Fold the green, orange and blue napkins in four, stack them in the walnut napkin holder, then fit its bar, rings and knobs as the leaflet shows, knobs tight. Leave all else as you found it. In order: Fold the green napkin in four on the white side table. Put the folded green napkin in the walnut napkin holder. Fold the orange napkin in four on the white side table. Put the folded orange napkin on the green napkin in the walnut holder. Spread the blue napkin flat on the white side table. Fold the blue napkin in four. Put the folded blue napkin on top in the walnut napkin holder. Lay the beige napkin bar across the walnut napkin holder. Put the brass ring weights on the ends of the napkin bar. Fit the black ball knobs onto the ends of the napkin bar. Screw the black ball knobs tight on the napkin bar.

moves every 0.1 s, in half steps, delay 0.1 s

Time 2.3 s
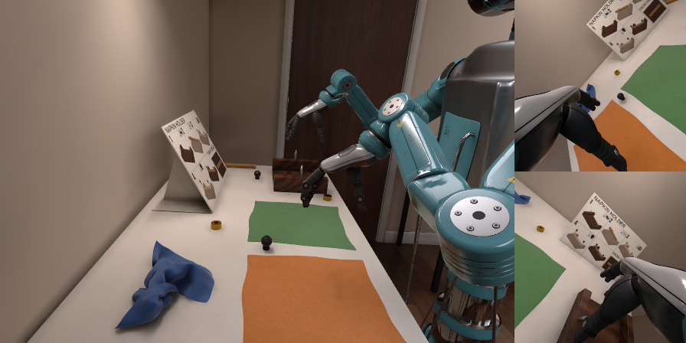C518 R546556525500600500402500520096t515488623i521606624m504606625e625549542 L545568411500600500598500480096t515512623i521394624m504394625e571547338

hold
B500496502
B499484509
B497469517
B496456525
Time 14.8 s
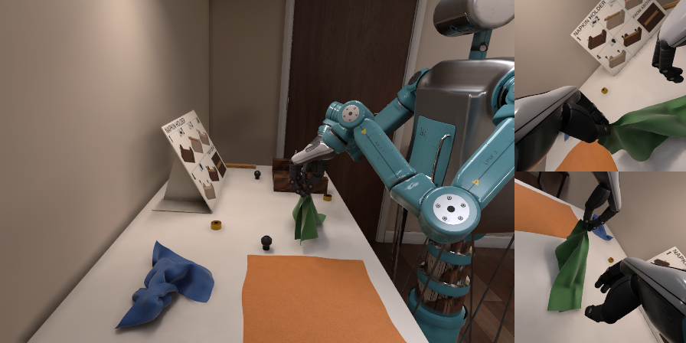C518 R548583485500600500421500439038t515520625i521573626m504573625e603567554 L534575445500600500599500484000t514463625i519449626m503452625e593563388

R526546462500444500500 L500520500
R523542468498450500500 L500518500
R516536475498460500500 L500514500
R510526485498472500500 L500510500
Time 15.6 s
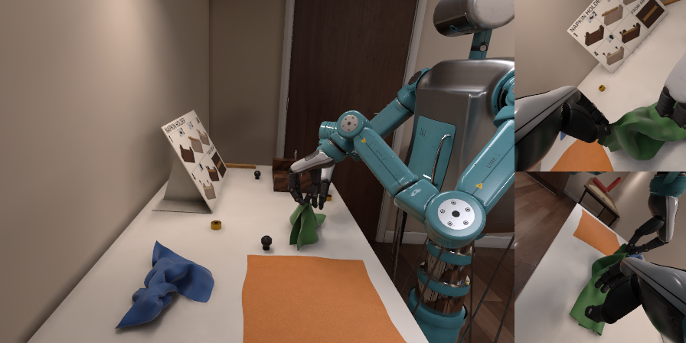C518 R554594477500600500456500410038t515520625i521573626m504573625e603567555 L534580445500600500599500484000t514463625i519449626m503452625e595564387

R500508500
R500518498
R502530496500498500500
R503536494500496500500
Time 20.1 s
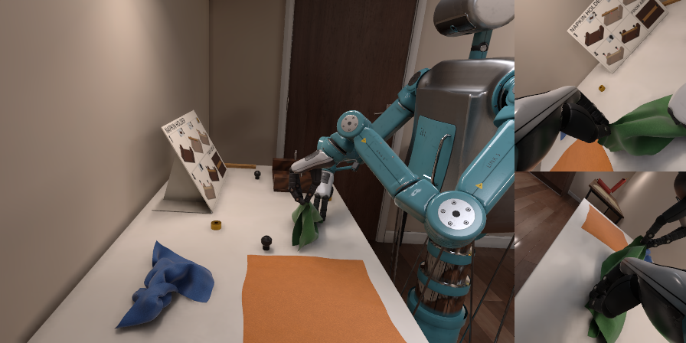C518 R555606475500600500459500409000t514534624i521546624m504546624e606570554 L534579445500600500599500484000t514463625i519449626m503452625e595564387

R496478502 L498500500
R489462505500498500500 L494498501
R479454512500494500500 L486494503
R464450517500492500500 L480490504500498500500
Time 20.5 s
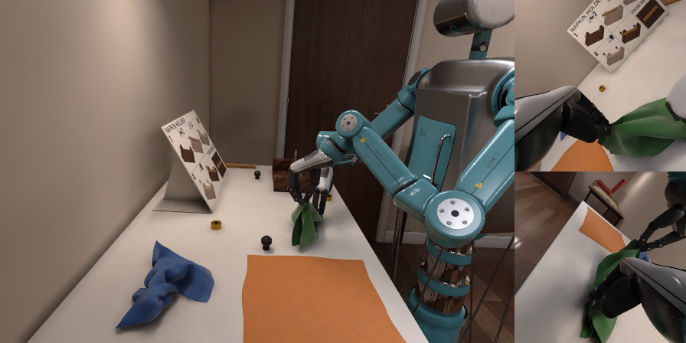C518 R553600476500600500460500408000t513533624i519546624m504546624e604568554 L533579445500600500599500484000t514463625i519449626m503452625e595564387

R447450525500490500500 L472488503
R437450530500488498500 L466486503500498500500
R433450532500486498500 L461484504500496500500
R433452532500486500500 L461484506
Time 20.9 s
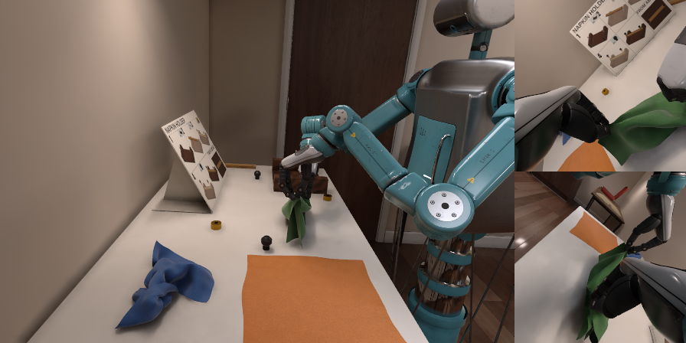C518 R542589481500600500467500406000t513533624i519546624m504546624e595561555 L527576446500600500599500486000t514463625i519449626m503452625e591562390

R431452531500486500500 L461484506500496502500
R431452531500486500500 L461484506
R431452531500486500500 L461484504500498500500
R435454530500486502500 L463484504500498500500
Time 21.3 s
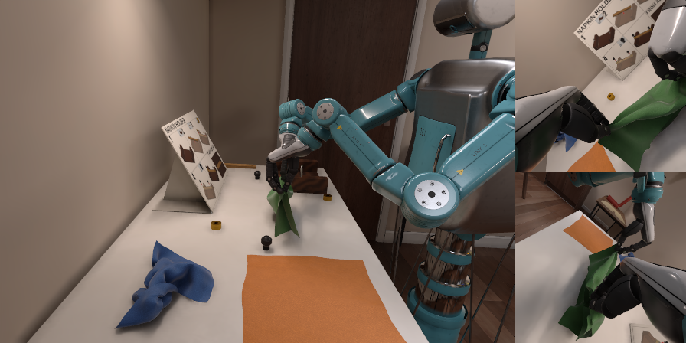C518 R527579488500600500477500403000t513534624i519546624m504546624e586551553 L518573447500600500599500488000t514463625i519449626m503452625e586558394

R443458527500488502500 L467486505500496500500
R454466522500490500500 L474488503
R466476515500494500500 L482492502
R479486510 L488496501
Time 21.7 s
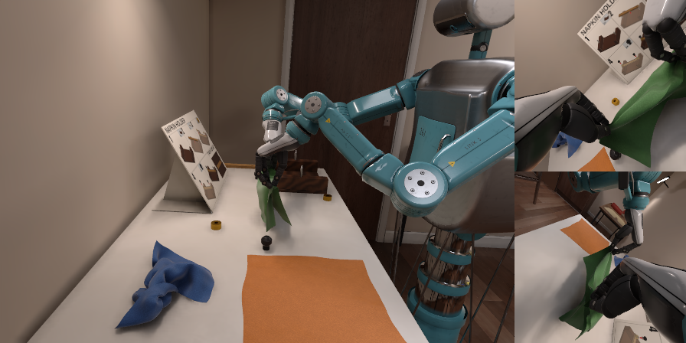C518 R516571494500600500486500401000t513534624i519546624m504546624e578541549 L512570448500600500600500490000t514463625i519449626m503452625e582554398

hold
hold
hold
R500502500500498500500
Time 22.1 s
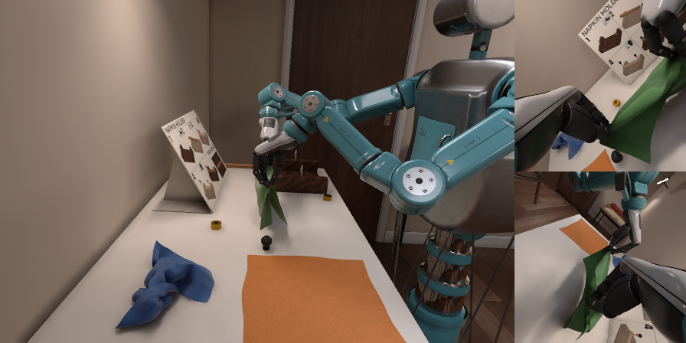C518 R514570495500600500486500401000t513534624i519546624m504546624e576538547 L511570448500600500600500490000t514463625i519449626m503452625e581553399

hold
hold
hold
hold
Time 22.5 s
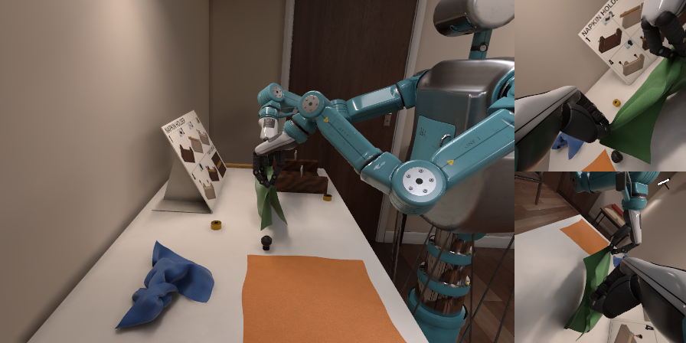C518 R514570495500600500487500401000t513534624i519546624m504546624e576538547 L511570448500600500600500490000t514463625i519449626m503452625e581553399

hold
hold
hold
hold
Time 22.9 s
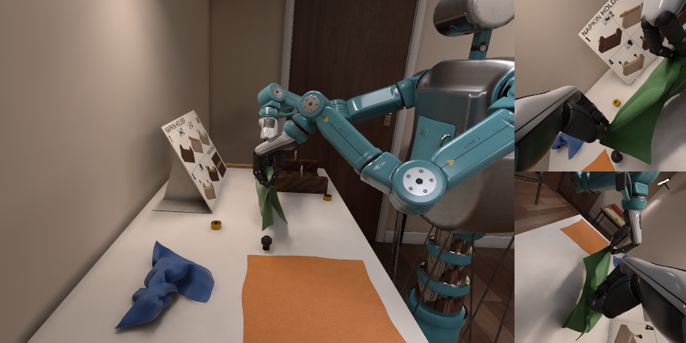C518 R514570495500600500487500401000t513534624i519546624m504546624e576538547 L511570448500600500600500490000t514463625i519449626m503452625e581553399

hold
hold
hold
hold
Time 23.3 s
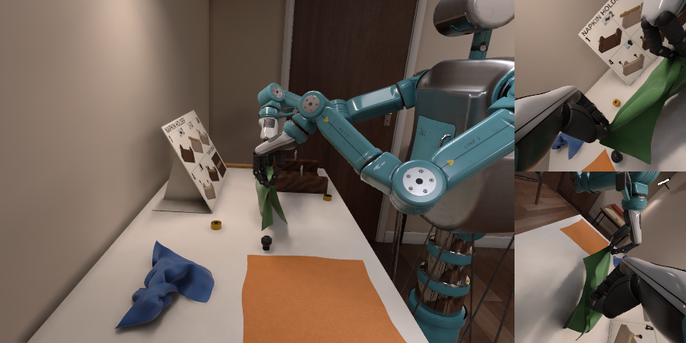C518 R514570495500600500487500401000t513534624i519546624m504546624e576538547 L511570448500600500600500490000t514463625i519449626m503452625e581553399

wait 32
R492494499 L494496501
R482490500 L486494503
R468486503 L478490504
R462486502 L471488505
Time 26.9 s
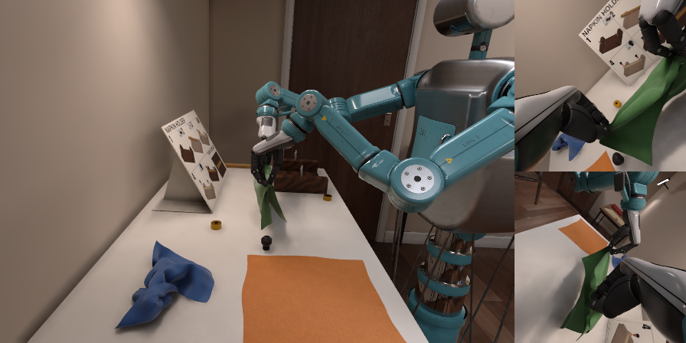C518 R511569495500600500487500401000t513534624i519546624m504546624e575536546 L509569448500600500600500490000t514463625i519449626m503452625e580552399

R464490500 L471492507
R476500502 L479496508
R504510502 L499502506
R530518501 L520508504
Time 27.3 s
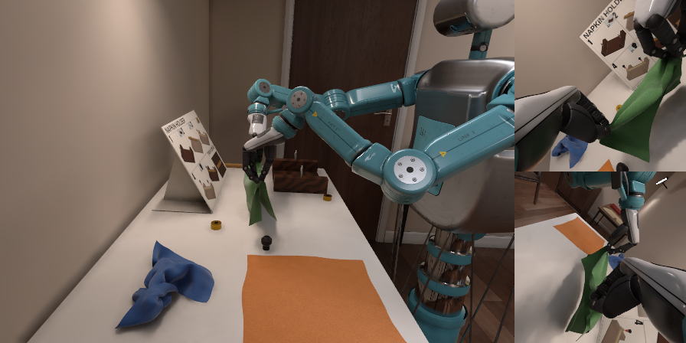C518 R505567495500600500487500401000t513534624i519546624m504546624e571529539 L504568450500600500600500490000t514463625i519449626m503452625e577549402

R554522501 L542512502
R570522499 L554512499e522526476
R576526499 L560514502e524526476
R576532499 L560516504
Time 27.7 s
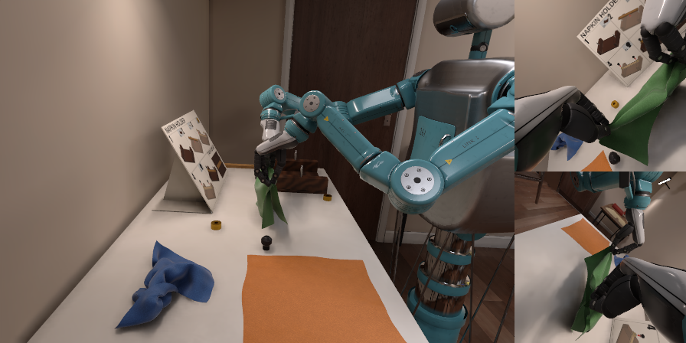C518 R519573495499600500487500401000t513534624i519546624m504546624e580543551 L515570450500600500600500490000t514463625i519449626m503452625e582555398

R570540499 L558520508
R566546498 L555522509
R560552498 L549524511
R554558499 L543524512
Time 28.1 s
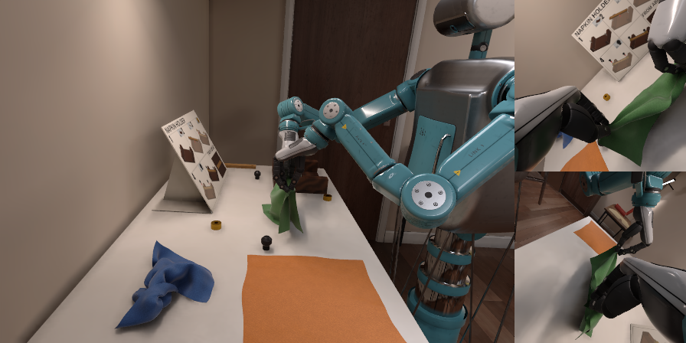C518 R532581495499600500487500401000t513534624i519545624m504546624e587551557 L525574452500600500600500490000t514463625i519449626m503452625e587559396

R546566501 L533526513
R538570500 L525526514
R528564501 L519524514
R520556500 L513520513
